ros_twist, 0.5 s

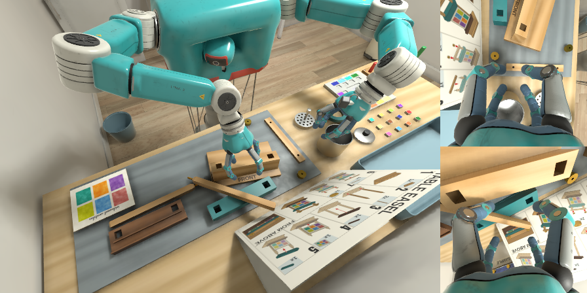R 534 -114 126, 43 13 -89, 81 38 44, 83, tips 0 -48 123, 48 0 123, 0 48 123, -48 0 123. L 532 138 163, -4 -51 -86, -60 -68 43, 39, tips 0 26 123, 26 0 123, 0 -26 123, -26 0 123. Base. Camera 772 -273 646, -52 19 -83, 37 93 -2

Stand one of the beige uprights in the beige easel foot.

right_twist: {linear: {x: -0.083, y: 0.046, z: -0.034}, angular: {x: -0.38, y: 0.47, z: 0.29}}
right_gripper: {position: 0.083}
right_thumb: {thumb_x: 0.000, thumb_y: 0.000, thumb_z: 0.000}
right_index: {index_x: 0.000, index_y: 0.000, index_z: 0.000}
right_middle: {middle_x: 0.000, middle_y: 0.000, middle_z: 0.000}
right_ring: {ring_x: 0.000, ring_y: 0.000, ring_z: 0.000}
left_twist: {linear: {x: 0.000, y: 0.000, z: 0.000}, angular: {x: 0.00, y: 0.00, z: 0.00}}
left_gripper: {position: 0.039}
left_thumb: {thumb_x: 0.000, thumb_y: 0.000, thumb_z: 0.000}
left_index: {index_x: 0.000, index_y: 0.000, index_z: 0.000}
left_middle: {middle_x: 0.000, middle_y: 0.000, middle_z: 0.000}
left_ring: {ring_x: 0.000, ring_y: 0.000, ring_z: 0.000}
cmd_vel: {linear: {x: 0.000, y: 0.000}, angular: {z: 0.000}}
